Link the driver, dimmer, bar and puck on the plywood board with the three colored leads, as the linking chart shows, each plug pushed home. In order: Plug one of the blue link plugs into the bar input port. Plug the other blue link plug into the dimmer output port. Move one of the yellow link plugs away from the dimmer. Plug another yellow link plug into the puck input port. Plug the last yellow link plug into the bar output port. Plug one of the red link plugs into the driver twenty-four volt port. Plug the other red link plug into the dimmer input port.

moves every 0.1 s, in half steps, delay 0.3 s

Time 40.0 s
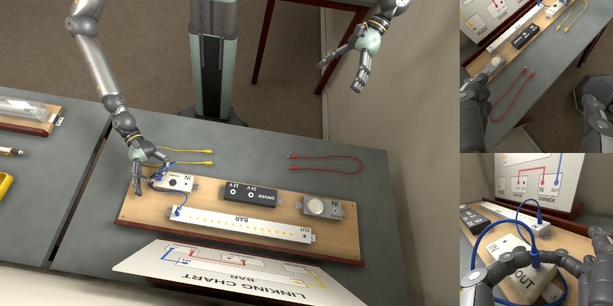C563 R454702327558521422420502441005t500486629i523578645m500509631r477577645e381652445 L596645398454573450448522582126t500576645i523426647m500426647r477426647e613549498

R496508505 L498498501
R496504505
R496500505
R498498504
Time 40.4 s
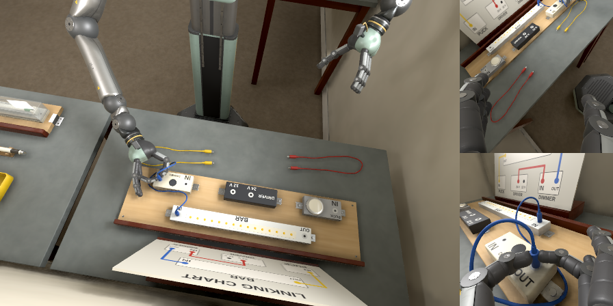C563 R454702327558521422420502441005t500486629i523577645m500509631r477577645e381652445 L596645398454574450448522582126t500576645i523426647m500426647r477426647e613549498

R498496504
hold
R498494504t500519486m500470474
Rt500521484m500468470
hold
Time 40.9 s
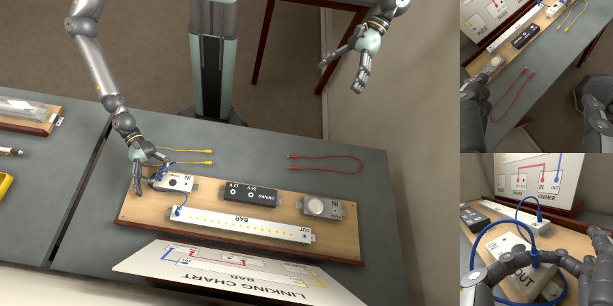C563 R454702327558522422419502441005t500486629i523577645m500509631r477577645e381652445 L596645398454574451448522582126t500576645i523426647m500426647r477426647e613549498

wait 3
Rt500513492m500479486
Rt500501499m500497499
Rt500499500m500500501
Rm500501500
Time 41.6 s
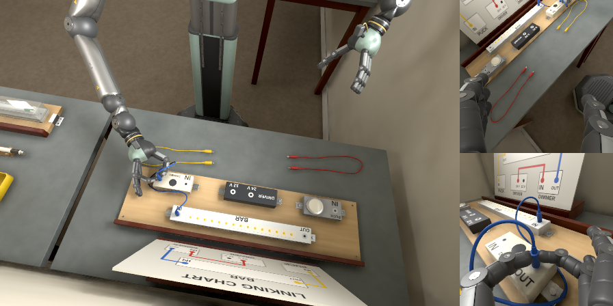C563 R454702327558522422419502441005t500486629i523577645m500509631r477577645e380652446 L596645398454574451448522582126t500576645i523426647m500426647r477426647e613548498

Rt500499500
Rt500499500m500500499
Rt500495500m500504499
Rt500491500i500512494m500510498r500512494
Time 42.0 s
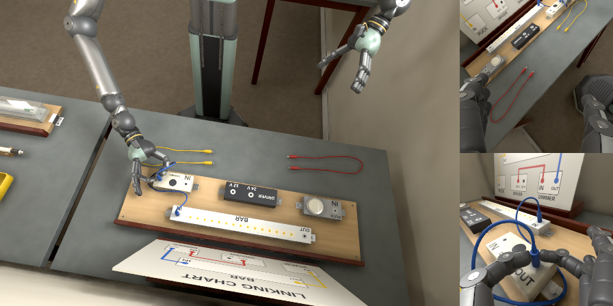C563 R454701327558522422419502441009t500484629i523577645m500511632r477577645e380652446 L596645398454574451448522582126t500576645i523426647m500426647r477426647e613549498

Ri500517491r500514492
Rt500497500i500518489m500506500r500517489
Rt500501500i500513491m500501500r500513491
Ri500509493r500510493
Ri500506495r500507495
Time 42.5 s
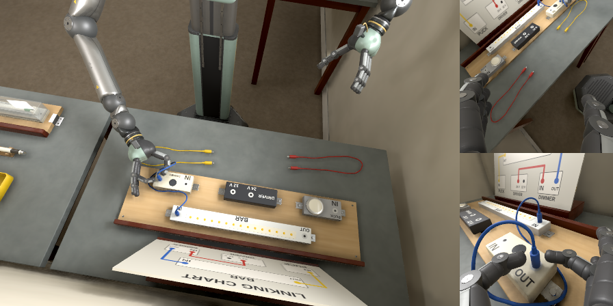C563 R454701327558522422419502441025t500477629i523592637m500520630r477590638e380651446 L596645398454574451448522582126t500576645i523426647m500426647r477426647e613549498

Rr500504496
Ri500502498
Rr500501499
Rr500504496
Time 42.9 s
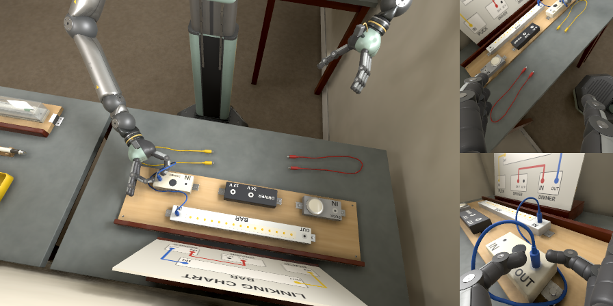C563 R454701327558522422419502441023t500479629i523601630m500519631r477602630e380651446 L596645398454574451448522582126t500576645i523426647m500426647r477426647e613549498

R494496509i500502498r500504496
R486490519
R476482532i500503497r500504496
R470474546r500504496
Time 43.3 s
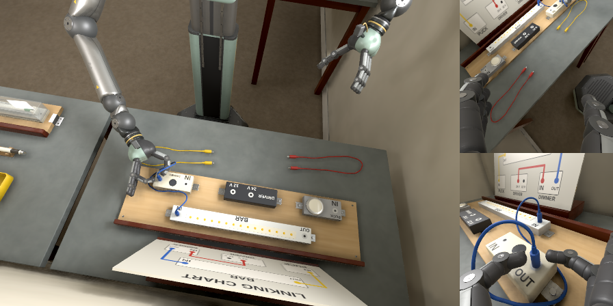C563 R453701328558522422419502441023t500479629i523600631m500519631r477600632e380651446 L596645398454574451448522582126t500576645i523426647m500426647r477426647e613549498

R470472557494496509500
R472468568486486526500e437456536
R477470572477476546500
R487472565469468558500
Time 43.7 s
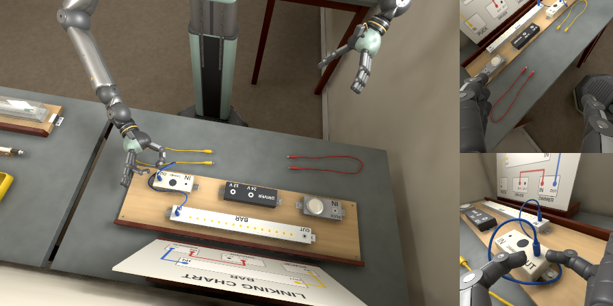C563 R447696339559523422421496439023t500479629i523601631m500519631r477600632e371648454 L596645398454574451448522582126t500576645i523426647m500426647r477426647e613549498

R500476559465464563500
R508476557460460564500
R516478554459456562500
R524478551461454561500
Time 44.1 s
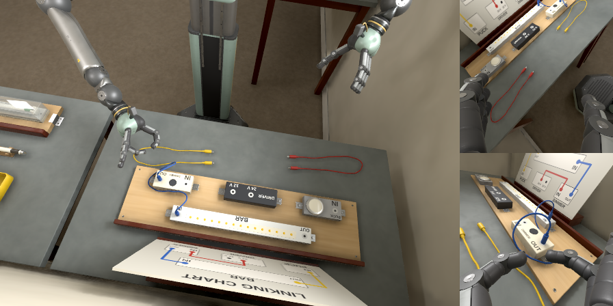C563 R446690353564533430449450430023t500479629i523600631m500519631r477600632e358636459 L596645398454574450448522582126t500576645i523426647m500426647r477426647e613548498

R530478547460454559500
R536480541460452557500
R544482536460448557500e496472464
R549482528461448554500e504476455
